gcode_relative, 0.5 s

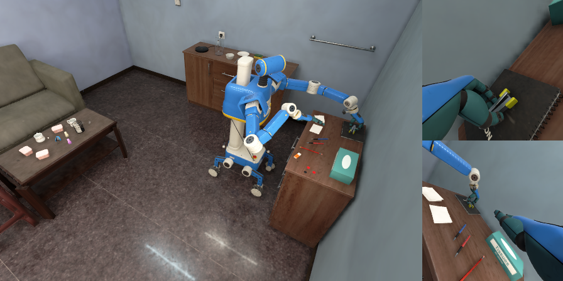R 466 -197 448, 27 11 -96, 88 37 29, 30, tips 55 104 74, 27 144 97, 5 154 102. L 781 163 314, 0 0 -100, -98 19 0, 16, tips 16 -30 125, 21 -62 125, 4 -61 125. Base. Camera 497 -1564 1427, -37 64 -68, 86 50 1

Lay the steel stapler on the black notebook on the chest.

T1 G91 G1 X0.0 Y0.0 Z0.0 A0.0 B0.0 C0.0 S29.4
T2 G91 G1 X-0.3 Y-0.3 Z-5.0 A0.0 B0.0 C0.0 S1.1
